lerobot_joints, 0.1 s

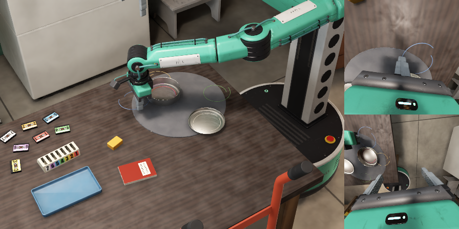R joints 107 39 -94 88 -77 98 -131, 639 -228 257, 0 0 -100, 0 -100 0, 110. L joints 84 -3 -94 34 90 -81 24, 782 -5 20, 3 -2 -100, -23 -97 1, 0. Torso joints 581. Camera 1527 1211 1393, -42 -57 -71, -80 60 -2
{"right_j1.pos": 107.4, "right_j2.pos": 39.4, "right_j3.pos": -93.6, "right_j4.pos": 87.7, "right_j5.pos": -77.0, "right_j6.pos": 97.9, "right_j7.pos": -131.2, "right_grip.pos": 100, "left_j1.pos": 84.3, "left_j2.pos": -3.4, "left_j3.pos": -94.3, "left_j4.pos": 33.8, "left_j5.pos": 89.7, "left_j6.pos": -80.6, "left_j7.pos": 24.2, "left_grip.pos": 0, "t1.pos": 580.8}

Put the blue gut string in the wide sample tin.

{"right_j1.pos": 107.4, "right_j2.pos": 39.4, "right_j3.pos": -93.6, "right_j4.pos": 87.7, "right_j5.pos": -77.0, "right_j6.pos": 97.9, "right_j7.pos": -131.2, "right_grip.pos": 100, "left_j1.pos": 86.1, "left_j2.pos": -3.4, "left_j3.pos": -93.3, "left_j4.pos": 33.6, "left_j5.pos": 89.2, "left_j6.pos": -81.3, "left_j7.pos": 24.0, "left_grip.pos": 0, "t1.pos": 580.9}
